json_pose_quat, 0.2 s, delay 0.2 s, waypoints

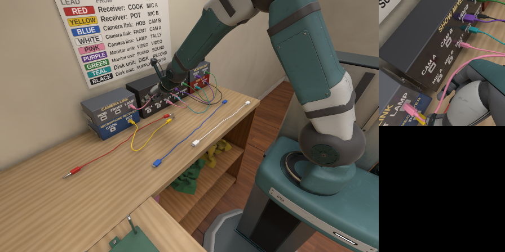R 92 -632 148, 59 -59 -55, -79 -29 -54, 15, tips 15 26 124, 15 69 125, 6 44 74. Base. Camera 479 -41 540, -59 -52 -62, -66 75 0
{"arm": {"position": [0.092, -0.632, 0.148], "rotation": [0.018, 0.647, -0.596, 0.476], "gripper": 0.015, "thumb": [0.015, 0.026, 0.124], "index": [0.015, 0.069, 0.125], "middle": [0.006, 0.044, 0.074]}, "base": [0.000, 0.000, 0.000]}

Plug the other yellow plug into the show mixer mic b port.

{"arm": {"position": [0.064, -0.630, 0.147], "rotation": [0.026, 0.856, -0.415, 0.308], "thumb": [0.014, 0.026, 0.124], "index": [0.015, 0.068, 0.125], "middle": [0.006, 0.044, 0.075]}, "base": [0.000, 0.000, 0.001]}
